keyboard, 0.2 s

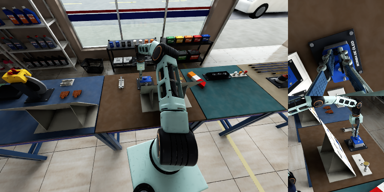R -31 650 721, -1 100 -1, -9 1 100, 12. Camera 726, 0 79 61, 100 0 0

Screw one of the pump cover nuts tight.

> e25 x12
